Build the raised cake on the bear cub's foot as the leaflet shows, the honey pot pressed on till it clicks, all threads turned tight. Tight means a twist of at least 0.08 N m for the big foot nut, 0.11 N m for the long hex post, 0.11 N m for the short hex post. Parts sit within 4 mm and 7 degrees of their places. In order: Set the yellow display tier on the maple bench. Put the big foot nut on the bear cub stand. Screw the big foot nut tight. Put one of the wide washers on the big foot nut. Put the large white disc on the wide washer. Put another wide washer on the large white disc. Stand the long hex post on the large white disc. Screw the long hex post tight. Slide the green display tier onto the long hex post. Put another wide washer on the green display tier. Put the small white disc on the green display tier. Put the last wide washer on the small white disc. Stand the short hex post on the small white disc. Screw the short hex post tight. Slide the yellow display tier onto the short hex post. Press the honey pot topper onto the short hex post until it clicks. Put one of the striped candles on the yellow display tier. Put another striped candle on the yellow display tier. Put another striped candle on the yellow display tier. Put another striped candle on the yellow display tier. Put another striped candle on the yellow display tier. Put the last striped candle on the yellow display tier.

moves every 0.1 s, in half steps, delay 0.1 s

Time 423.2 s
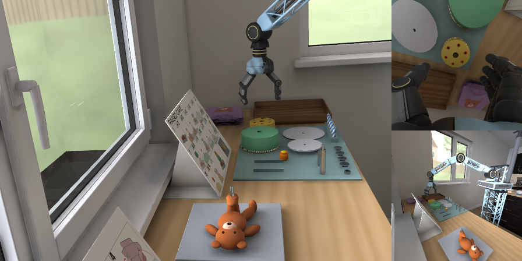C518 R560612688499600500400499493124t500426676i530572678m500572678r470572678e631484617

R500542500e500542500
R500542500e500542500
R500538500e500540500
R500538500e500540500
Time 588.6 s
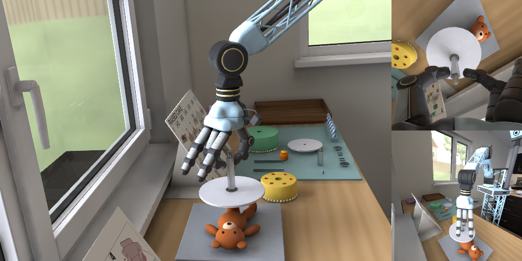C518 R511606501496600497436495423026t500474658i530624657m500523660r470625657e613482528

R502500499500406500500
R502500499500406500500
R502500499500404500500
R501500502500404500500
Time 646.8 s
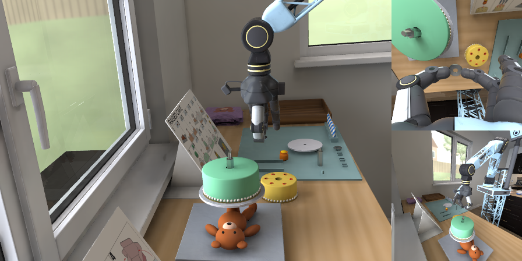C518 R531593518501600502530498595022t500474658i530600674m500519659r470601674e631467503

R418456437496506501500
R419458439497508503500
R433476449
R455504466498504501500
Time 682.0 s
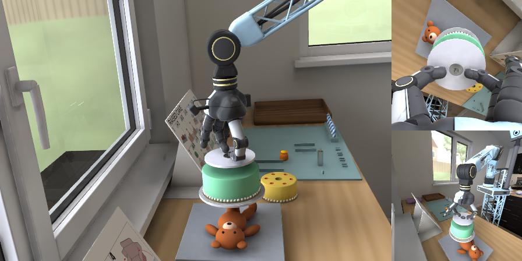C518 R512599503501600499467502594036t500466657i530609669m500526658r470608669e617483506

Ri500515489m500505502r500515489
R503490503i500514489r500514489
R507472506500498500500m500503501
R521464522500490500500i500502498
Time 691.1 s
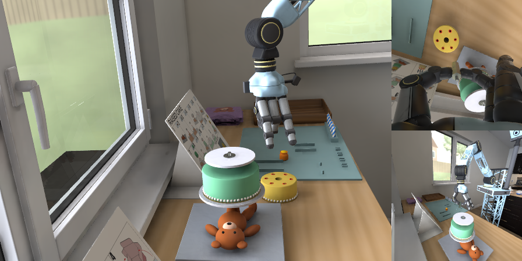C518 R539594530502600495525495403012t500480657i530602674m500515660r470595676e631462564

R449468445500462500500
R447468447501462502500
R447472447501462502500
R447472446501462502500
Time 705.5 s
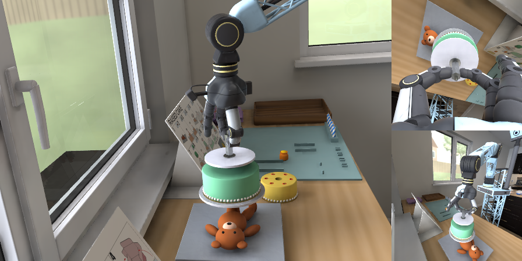C518 R511590503499600505495495600012t500480658i530596676m500514660r470606671e619479508

R502500499499594498500
R502500499500592500500
R502500499500592500500
R502500499499592498500
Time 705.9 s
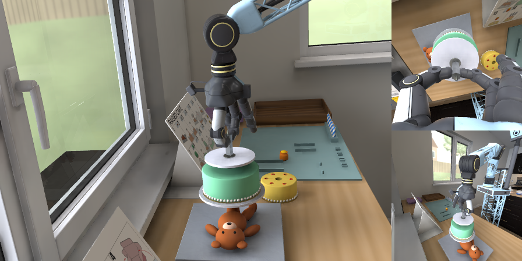C518 R512590503503600504558495581012t500480658i530596676m500514660r470606671e619482503

R500500500499588498500
R502500499500570500500
R500500500500546500500
R501500502500522500500
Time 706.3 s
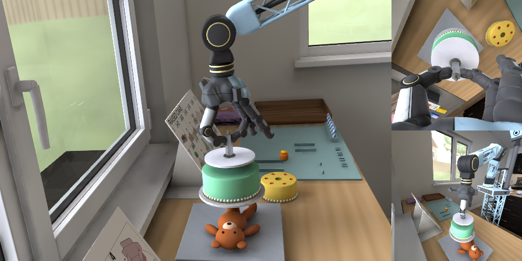C518 R512590502505600502591495542012t500480658i530596676m500514660r470606671e619484500

hold
hold
hold
hold
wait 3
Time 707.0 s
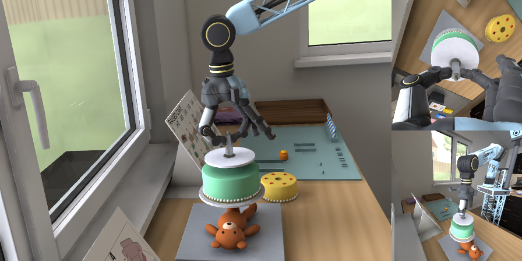C518 R512590502505600502592495540012t500480658i530596676m500514660r470606671e619484500

R501500502500498500500t500504498m500493497r500501499
R501500502500496500500t500501499m500498499r500501500
R501500502500494500500t500499500m500501500
R501500502500488500500r500501499
R501500502500474500500t500499500m500501500
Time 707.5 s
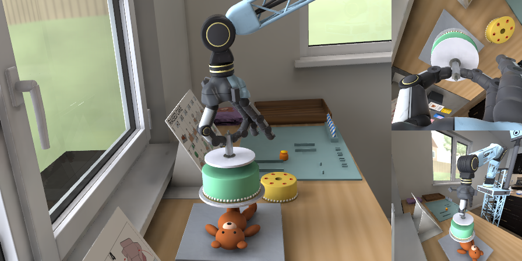C518 R512590502505600503590495544015t500478658i530596676m500516660r470606671e619484500

R501500502500454500500t500499500r500499501
R501500502500432500500t500496500m500504500r500498502
R501498502500414500500t500493500i500512494m500508499r500508495
R500498500500406500500t500493500i500517491m500508499r500513490
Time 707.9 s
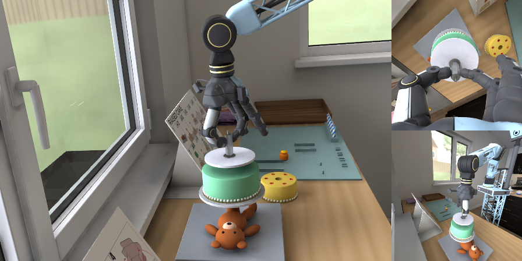C518 R512590503504600504561494579021t500475658i530598675m500519660r470606672e619482503

R498498501501404502500i500517490m500505500
R498498501501404502500t500500499i500516489m500501501r500507495
R500498500500406500500t500503500i500513490r500506495
R501498502500406500500i500510492m500499500r500512490
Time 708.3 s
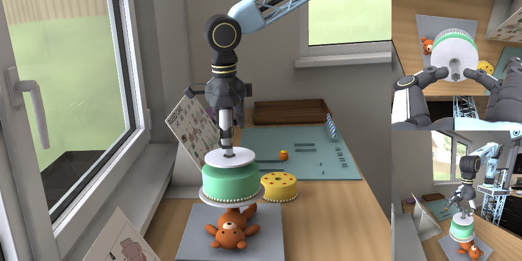C518 R511590503500600506496494600029t500472657i530619662m500524660r470614666e619479509

R498498501500406500500
R498500501500406500500
R497500499500406500500i500501499r500504496
R499500498500404500500r500501499
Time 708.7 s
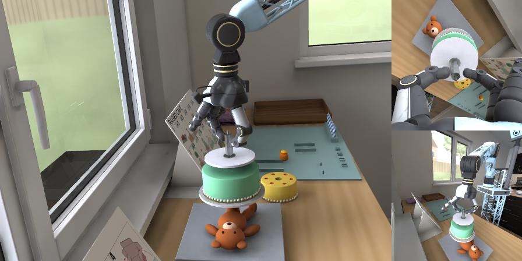C518 R511590503497600504434495575026t500474658i530624657m500523660r470624657e619476516

R500498500500406500500
R500498500498408501500r500503497
R500498500498410501500i500502498r500503497
R502500499500410500500
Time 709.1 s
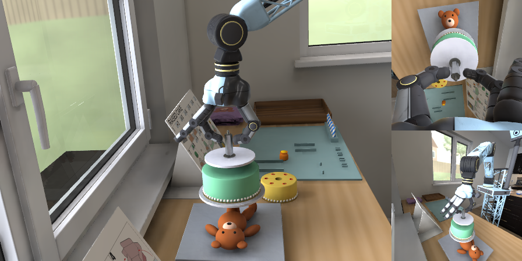C518 R511590502495600501402495517026t500474658i530623659m500523660r470623659e618475524

R502500499500410500500
R500500500500410500500
R500500500500410500500i500503497
R502500499500410500500
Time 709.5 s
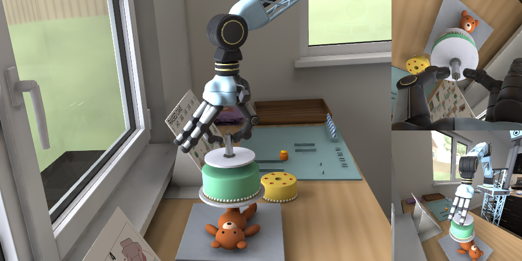C518 R511590502496600498412495453026t500474658i530623659m500523660r470622659e617476532

R502500499500410500500
R500498500500410500500
R502498499500410500500
R502500499500410500500
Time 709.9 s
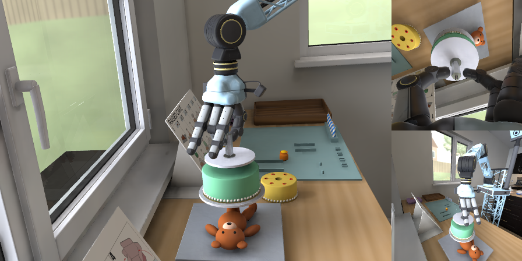C518 R511590501498600496459495409026t500474658i530622659m500523660r470622659e615478539

R503502501500408500500
R501500502500408500500
R502500499500408500500
R503500501500406500500
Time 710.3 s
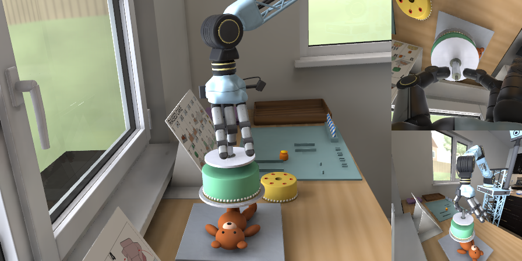C518 R512590502501600495524495403026t500474658i530622659m500523660r470622659e612482546

R503500501500406500500
R503500501500408500500
R502500499500422500500
R501500502500442500500
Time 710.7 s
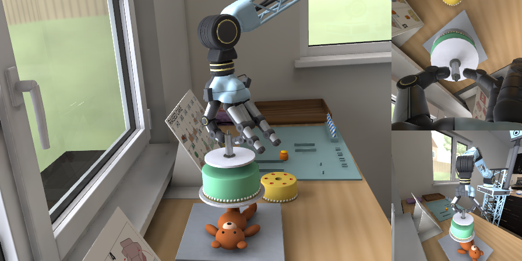C518 R512590501504600497578495438026t500474658i530622659m500523660r470622659e610487550

R501500502500468500500
hold
hold
hold
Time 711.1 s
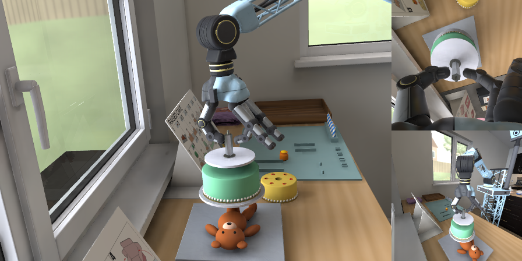C518 R512590502505600497586494449026t500474658i530622659m500523660r470622659e610488550

R500498500500504500500t500501500i500502498m500499500r500502498
R499500498t500505500m500495500
R499500498500506500500
R499500498500506500500t500505500m500495500
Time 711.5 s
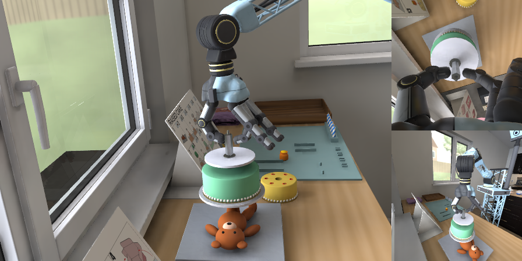C518 R512590501505600497585494447020t500477658i530621660m500520660r470622660e610488550

R500498500500506500500t500504500m500495500
R502498499500506500500t500498500m500495500
R502500499500506500500m500495500
R502500499500510500500t500501499m500498499
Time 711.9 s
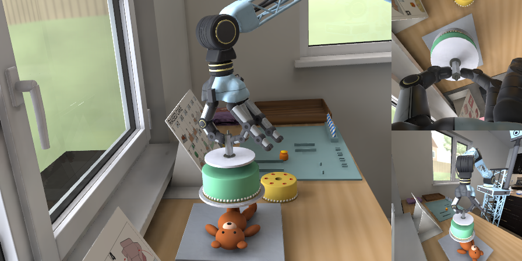C518 R512590501505600497582494443015t500477659i530621660m500515660r470621660e610487550

R501500502500526500500t500505497i500501499m500496497r500501499
R499500503500546500500t500508496i500497503m500492495r500497503
R498500501500568500500t500508496i500493506m500491495r500493506
R500498500500584500500t500508497i500492506m500490495r500491507
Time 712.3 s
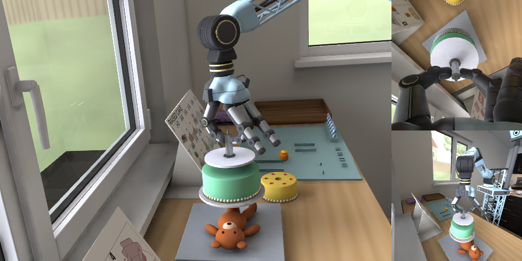C518 R512590501504600496561495421012t500479657i530618663m500515659r470618663e611486548

R500496500500592500500i500492506r500492506
R499498498500594500500i500493505r500494504
R500498500500594500500i500493504m500489495r500496503
R500498500498594501500i500495503r500496503
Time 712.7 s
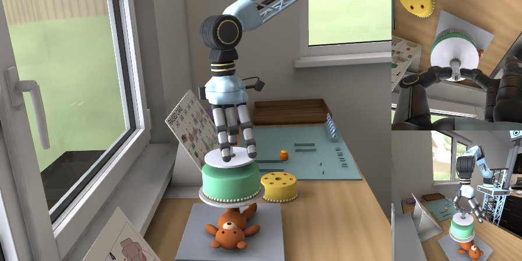C518 R511590501500600495498495400012t500480658i530609670m500515659r470610669e613481543

R500498500498594501500i500496502r500495503
R500498500500594500500i500494503r500499501
R498498501500596500500
R498498501500596500500i500494503r500499500
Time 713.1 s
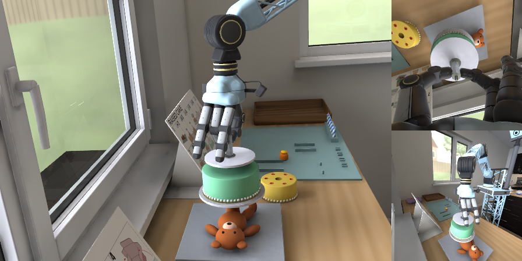C518 R511590502497600496435495424012t500480658i530602673m500514660r470608671e616477536

R500498500500594500500i500494503r500499500
R500498500500594500500
R500498500500594500500i500496502r500496502
R499498503500594500500i500497501r500494503
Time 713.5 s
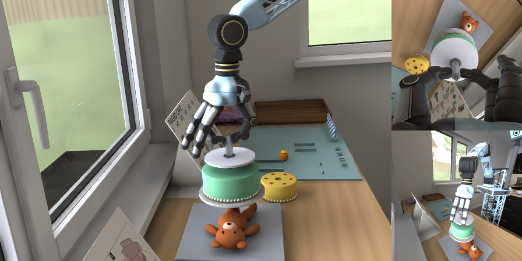C518 R511590502495600499402495483012t500480658i530597676m500515660r470605671e618475528

R499498503500594500500
R501498502500594500500r500495503
R501500502500594500500r500495502
R501500502500594500500
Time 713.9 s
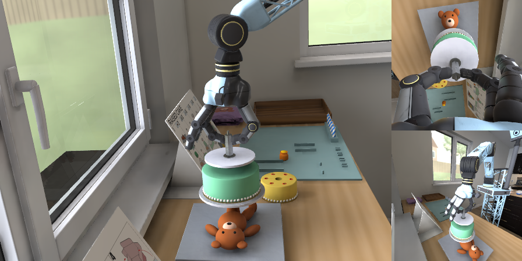C518 R511590502495600502413495549012t500480658i530594676m500514660r470599675e619475519

R501500502500594500500
R501500502499594498500m500489494r500498501
R501500502499594498500
R501500502500594500500
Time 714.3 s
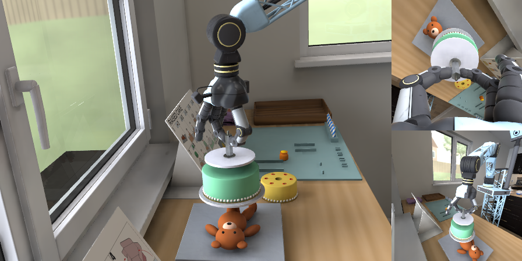C518 R511590503498600504463495593012t500480658i530594676m500514660r470595676e619477512

R501500502500594500500
R501500502500594500500
R501500502499596498500
R503500501499596498500
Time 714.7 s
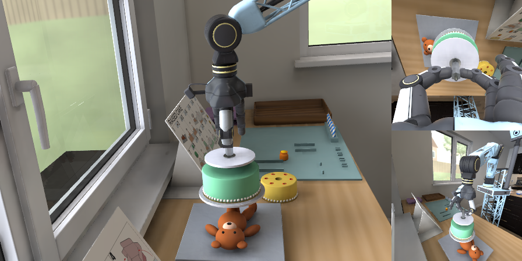C518 R512590503501600505531495595012t500480658i530594676m500514660r470594677e619480506

R501500502499594498500
R503500501500594500500
R501500502500584500500
R501500502499566498500
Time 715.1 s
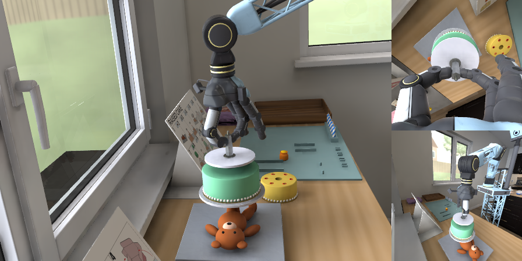C518 R512590502504600503583495556012t500480658i530594676m500514660r470594677e619483501

R501500502499542498500
R501500504500520500500
hold
hold
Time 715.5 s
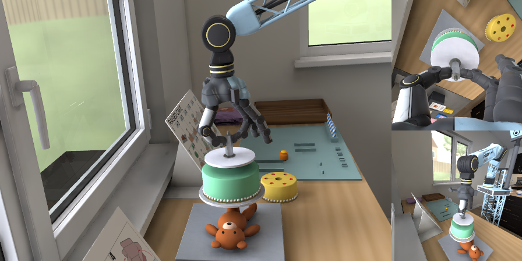C518 R512590502504600502592495538012t500480658i530594676m500514660r470594677e619484500

R501498502500496500500t500506497m500491495
R501498502500494500500t500502499m500496498
R501498504500492500500t500499500m500499500
R503498503500488500500m500501500
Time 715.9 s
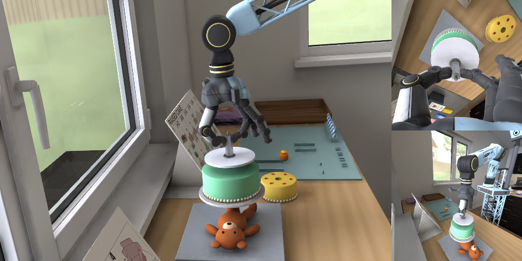C518 R512590502504600502591495541013t500479658i530594676m500515660r470594677e619484500

R501500502500472500500t500499500
R501500502500454500500m500501499
R501500502500430500500t500498499m500503499
R500500500500414500500t500494500i500509496m500508500r500509496
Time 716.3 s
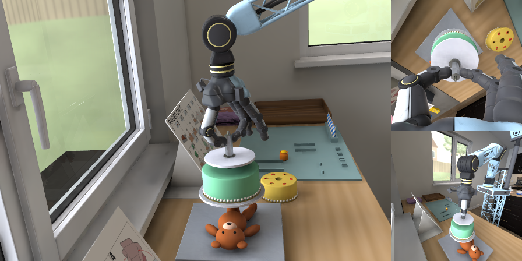C518 R512590503504600504573495568017t500477658i530594676m500516660r470594677e619483502

R500498500500406500500t500494500i500519490r500517491
R498498501501404502500t500495500i500523486r500523486
R500498500501404502500t500499499i500519487r500519487
R500500500500406500500t500502500i500512491r500512491
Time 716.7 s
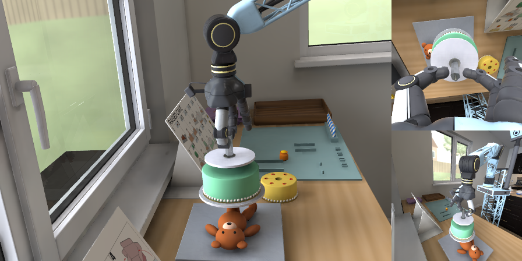C518 R512590503500600505514495599029t500471658i530616664m500524660r470616664e619480507

R498498501500406500500i500507494r500508493
R498498501500406500500i500504496
R500500500500404500500
R500500500501404502500t500501500i500505496r500502498
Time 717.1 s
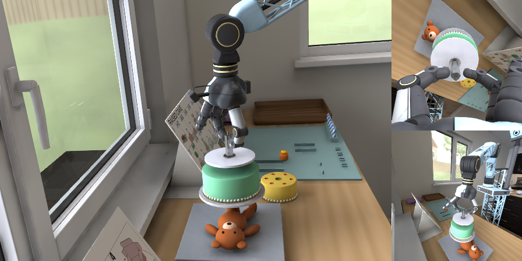C518 R511590503498600505447495585027t500474658i530620661m500524660r470623658e619477514

R497498499501406502500i500505496
R499496498500406500500
R500500500500406500500
R500502500500406500500
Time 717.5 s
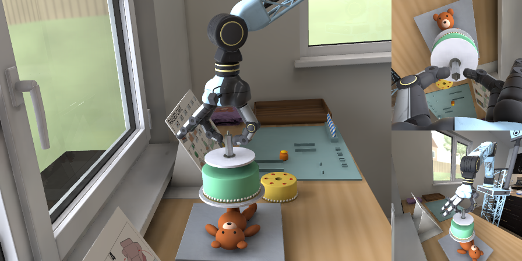C518 R511590502495600502405495532027t500474658i530624657m500524660r470624657e619475522

R502500499500408500500
R499500498500410500500
R500500500500410500500
R500500500500410500500
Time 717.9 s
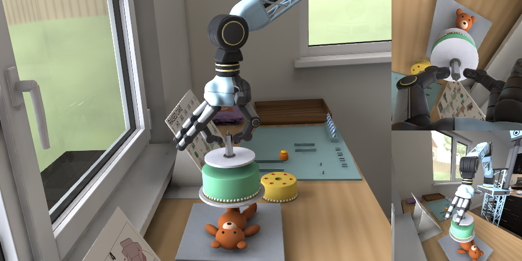C518 R511590502495600499406495466027t500474658i530625657m500524660r470625657e617475530

R502498499500410500500
R501500497500410500500
R502500499500410500500
R502500499500410500500
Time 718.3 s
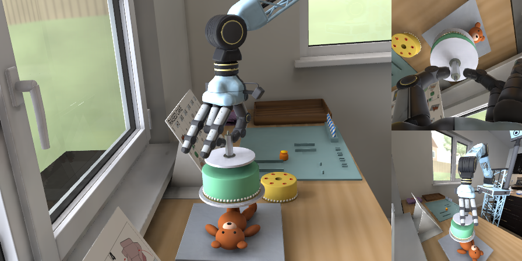C518 R511590501497600496446495416027t500474658i530625657m500524660r470625657e615478538

R503500501500410500500
R503500501500410500500
R500498500500408500500
R502498499500406500500
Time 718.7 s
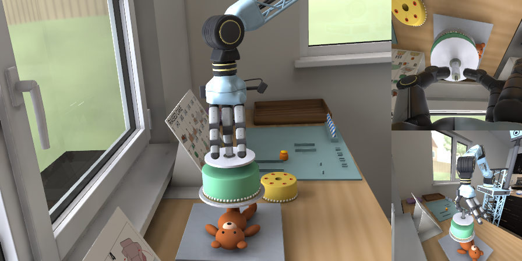C518 R511590501500600495509495401027t500474658i530625657m500524660r470625657e613481544

R503502501500406500500
R503500501500406500500
R501500502502408499500
R500500500500424500500
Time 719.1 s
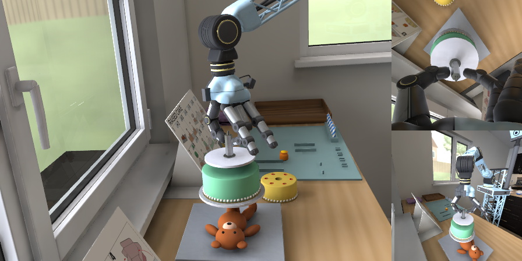C518 R512590501504600496570495429027t500474658i530625657m500524660r470625657e610486549

R500500500500446500500
R501500502500472500500
R502500499500490500500
hold
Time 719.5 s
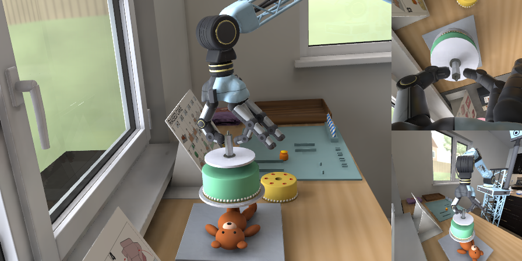C518 R512591501505600497586494449027t500474658i530625657m500524660r470625657e609488550

hold
R501500502500504500500t500501500m500499500
R500500500500506500500t500505500m500495500
R500500500500506500500
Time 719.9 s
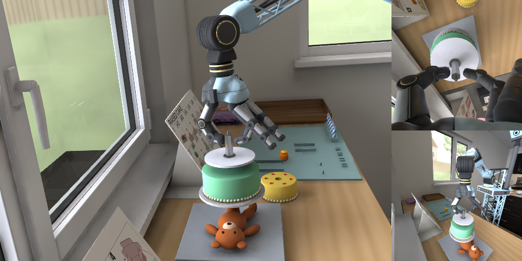C518 R512591501505600497585495448025t500475658i530625657m500523660r470625657e610488550

R500500500500506500500m500495500
R500500500500506500500t500500499m500495500
R502500499500506500500t500498500m500495500
R502500499500506500500m500495500
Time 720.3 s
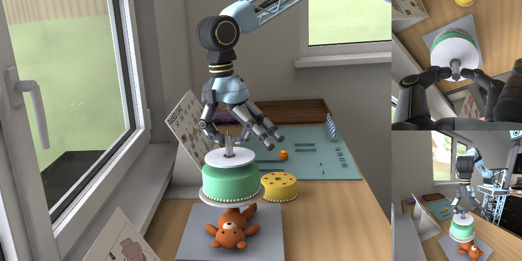C518 R512591501505600497583495444016t500477658i530625657m500517660r470625657e610488550

R501500502500510500500m500495500
R501500502500524500500t500502499m500499499
R500498500500544500500t500505498i500497502m500495497r500496504
R498500501500568500500t500507496i500493506m500491494r500493506
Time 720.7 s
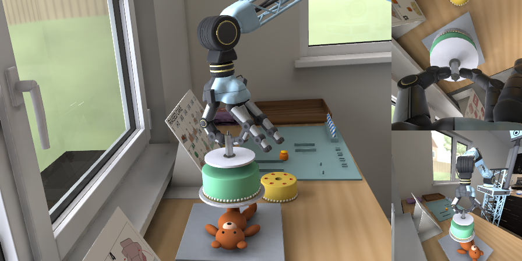C518 R512591501504600496572495430015t500477658i530624657m500515660r470624657e610486549

R498500501500586500500t500508497i500493506m500489494r500493506
R500498500500594500500i500492506m500488494r500492506
R498496501500594500500i500492506r500492506
R498496501498594501500t500507497i500492506r500492506
